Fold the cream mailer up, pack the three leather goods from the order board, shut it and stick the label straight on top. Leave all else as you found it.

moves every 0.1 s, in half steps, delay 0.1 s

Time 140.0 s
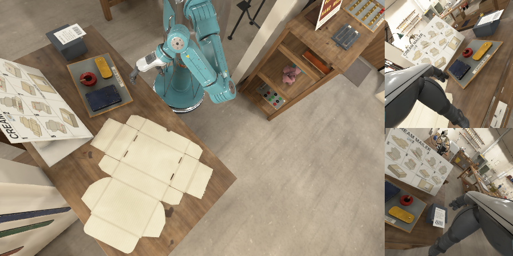C568 R429630423500600500406500466096t515488623i521606624m504606625e437595502 L483665361500600500594500533096t515512623i521394624m504394625e559663351

hold
B500502501
B499507503
B497514505
B496521508
B495527511
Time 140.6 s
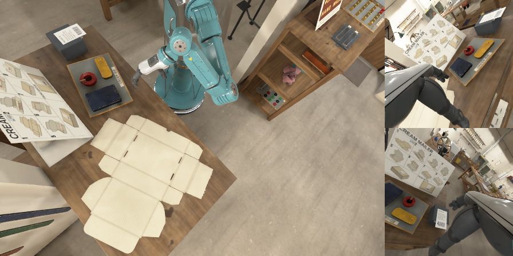C568 R432630419500600500406500465096t515488623i521606624m504606625e438596499 L486665357500600500594500534096t515512623i521394624m504394625e562663349

B493533513
B492539515
B491545517
B490550519
B488555521
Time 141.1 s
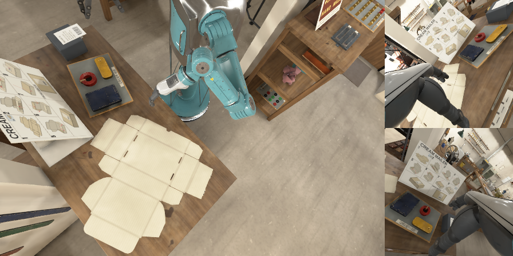C568 R449630392500600500409500459096t515488623i521606624m504606625e451595471 L507665333500600500591500540096t515512623i521394624m504394625e584663329

B487559523
B487562525
B487565526
B486567526
B485568526
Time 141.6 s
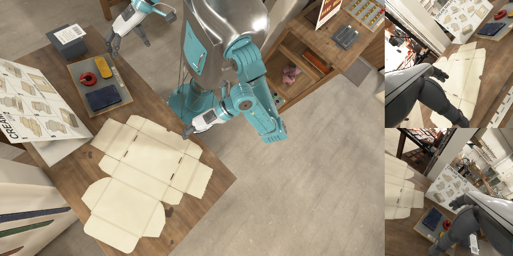C568 R474630358500600500412500452096t515488623i521606624m504606625e467595441 L537665305500600500588500548096t515512623i521394624m504394625e610663310

B485569527
B485570527
B485570527
B485568527
B486566526
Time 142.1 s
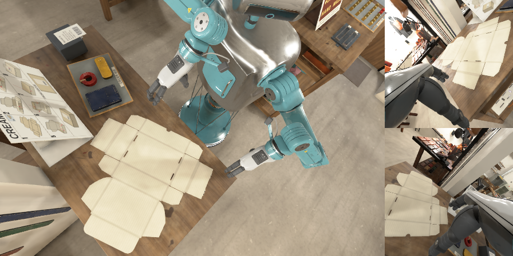C568 R512630316500600500419500442096t515488623i521606624m504606625e498595395 L581666271500600500582500558096t515512623i521394624m504394625e657663282

B487564525
B487561524
B488558523
B489554521
B490549519
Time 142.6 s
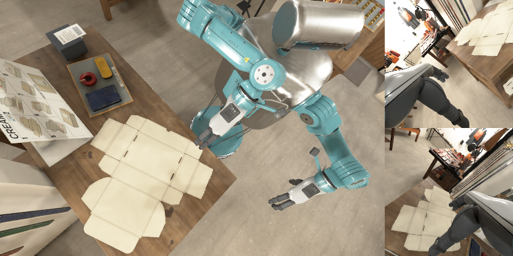C568 R543630289500600500424500435096t515488623i521606624m504606625e520595369 L615665249500600500577500564096t515512623i521394624m504394625e686663269

B491543517
B492537515
B493532512
B495526510
B497519507
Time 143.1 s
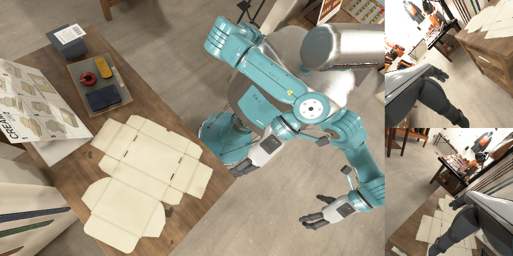C568 R565630272500600500427500431096t515488623i521606624m504606625e539595348 L640665236500600500573500569096t515512623i521394624m504394625e712663259

B498512505
hold
hold
hold
hold
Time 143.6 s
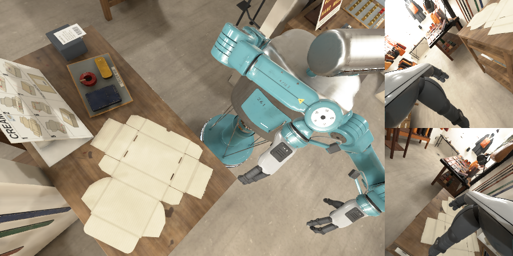C568 R570630269500600500428500430096t515488623i521606624m504606625e544595344 L644665234500600500572500569096t515512623i521394624m504394625e718663257

hold
hold
hold
hold
R502492499e498506494 L500492500e497496499
R503478501e496508489 L501478502e496486499
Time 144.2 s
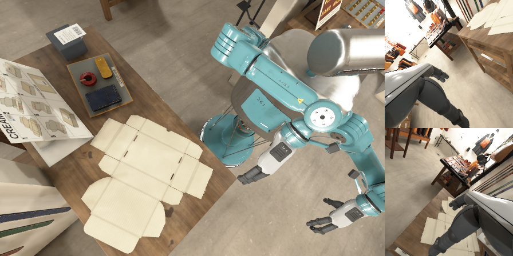C568 R570630268500600500428500430096t515488623i521606624m504606625e544595344 L645665234500600500572500569096t515512623i521394624m504394625e718663257

R503462503e498500488 L503464501e498470501
R501450504e503490491 L503452501e500456500
R501442502e510484491 L501442502e501446496
R500448500e510480493 L500444500498500501500e501446497
R499456498e509480495 L499452498e503452501
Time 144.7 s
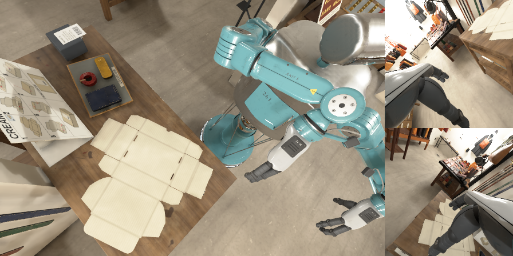C568 R570617269500600500428500430096t515488623i521606624m504606625e545594341 L645653234500600500572500569096t515512623i521394624m504394625e717654256

R499458498e509480495 L499458498e503454503
R499458498e509478495 L500458500e503454503
R500460500e509482495 L500458500e503454501
R499464498e510488491 L497462499e501460502
R497474499e508496491 L497474499502500499500e500470506
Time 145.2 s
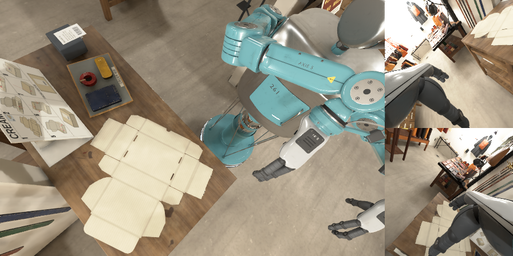C568 R570605269500600500428500430096t515488623i521606624m504606625e548588339 L645641234500600499572501569096t515512623i521394624m504394625e718639256

R497490499e505508490 Le497488505
Re502512493 L500500500
R499502498
hold
hold
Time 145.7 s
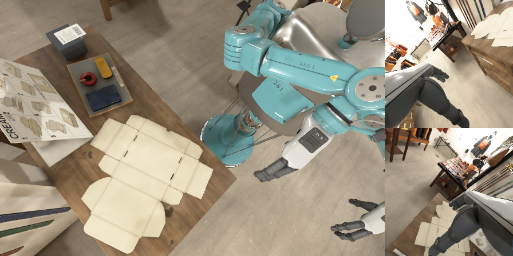C568 R570604268500600500428500430096t515488623i521606624m504606625e548590338 L645640234500600500572500569096t515512623i521394624m504394625e718637257

R463522501497492499500e460506527 L461518497505506511500t500498501i500502501m500503500
R422548499494484495500e426520550 L422540491510512520500t500492501i500508501m500508500
R399560498493480492500 L401550491512514524500t500489501i500511501m500512500
R401560499491480492500 L401548491510512526500t500488500i500513500m500512500
R408556499492480494500 L405548490513514527500t500488500i500511500m500512500e462538491
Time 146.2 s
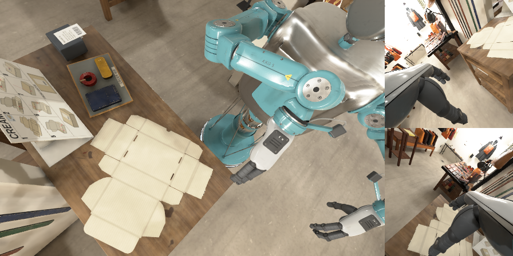C568 R554613268504600496437500423096t515488623i521606624m504606625e537594345 L629648233488599508577505564084t515503624i521404626m504403625e716638256

R408556499492480494500 L405550490513514527500t500488500i500511500m500512500e448554493
R403558499492480494500 L401550491511514528500t500486500i500512500m500512500
R403560499492480494500 L401550491510512526500t500495500i500502500m500501500
R406558500492480494500 L401550493510512524500t501482498i500510499m500505499
R406556502492480494500 L400550495507512523500t500499500i500504500m500504500
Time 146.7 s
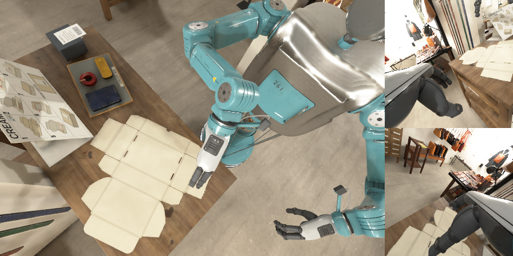C568 R530629268510599491452497412096t515488623i521606624m504606625e524609359 L603660231468592521582516555055t515487624i521418626m504417625e702651254

R405558504492482496500 L399548498503510522500t500498500m500505500
R404560509491484499500 L398546502500506521500t500498500i500503500m500501500
R409560516488486502500 L399542506497504518500t500501500i500499500m500502500
R412558525486488502500 L398540509492502515500i500499500
R414558533487492504500e488530543 L395538514486498510500
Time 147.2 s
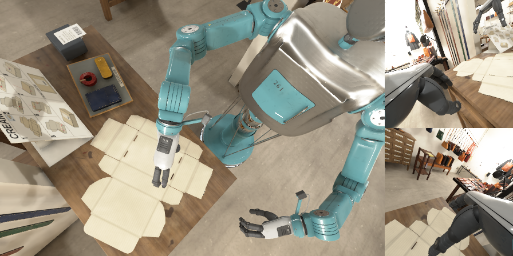C568 R505644270514598484466490406096t515488623i521606624m504606625e520620367 L576672231454585525582529549043t516481624i521424625m504422625e682663257

R414556539485494507500e490530543 L395536520481494508500
R418556546484496509500e492538549 L395532526476490505500
R422556553483500512500 L396530530471488503500
R427554560481504514500 L397526534468484499500
R431552567481506514500 L399522538466482498500
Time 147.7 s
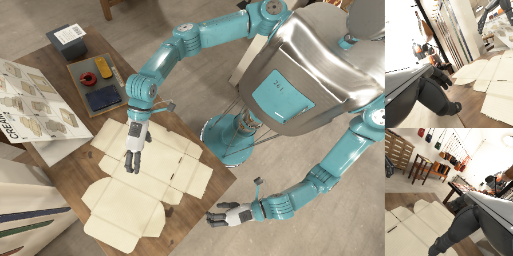C568 R483659281507595471471474408096t515488623i521606624m504606625e518630379 L549681236449586505577542548045t515483624i521423625m504423625e660669265

R435552575479508515500 L399520540465480496500e409502551
R438550576478510517500 L402524536465482496500e414490547
R440550577478512517500 L421546529470484497500e427494556
R442550577478510517500 L443564524479488498500e444498555
R441550579478510517500 L469546516e468498533
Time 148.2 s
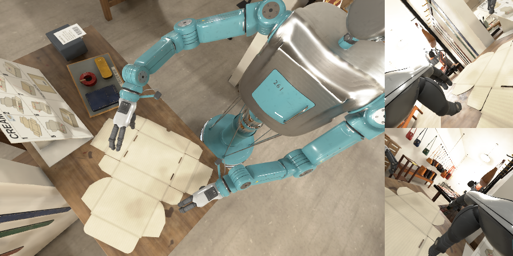C568 R464673302489587451469450419096t515488623i521606624m504606625e521644401 L524692244454584473571554545045t515483624i521423625m504423625e635670282

R441552575481512519500 L489518505
R454568560486510515500 L500502500498500501500
R469580541488506510500
R485556519494504506500
R495522506
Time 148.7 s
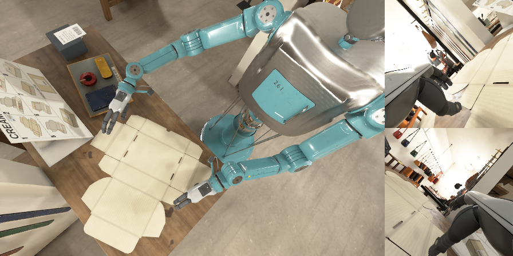C568 R453688316477578442469437429096t515488623i521606624m504606625e527655402 L523694245454584471571555545045t515483624i521423625m504423625e634670283

hold
hold
R499510498 L498510501
R499518498 L498520501e501498497
R501520497 L500522500e502498493
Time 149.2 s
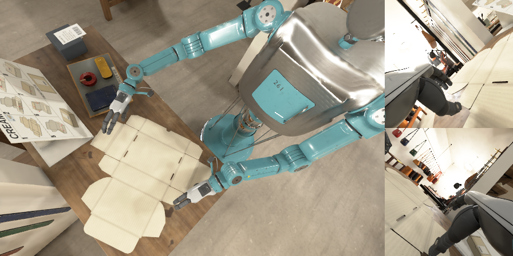C568 R453691316475578442470437429096t515488623i521606624m504606625e528657400 L523695245454584471571555545045t515483624i521423625m504423625e634670284

R500518500 L500518500e502498493
R505512494 L496510508e497496497
R507504489 L495504510501500497500e497496497
R518502490502498499500 L502500506e503498491
R528502496504494499500 L512500498e514500483
